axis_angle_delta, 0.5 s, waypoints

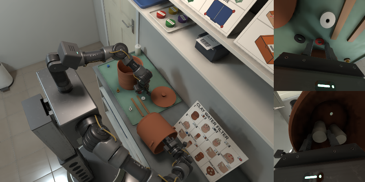R 435 -302 153, -5 100 -7, 0 -7 -100, 51. L 555 124 19, 4 27 -96, -99 15 0, 39. Base. Camera 30 -645 1317, 32 49 -81, 85 -53 1

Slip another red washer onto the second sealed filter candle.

right position: 0.0 1.3 -0.1; rotation: 0.92 -0.01 0.39 0.2; gripper: 4.1
left position: 0.0 0.1 -0.1; rotation: 0.52 0.84 0.14 0.1
base: 0.0 0.0 0.0
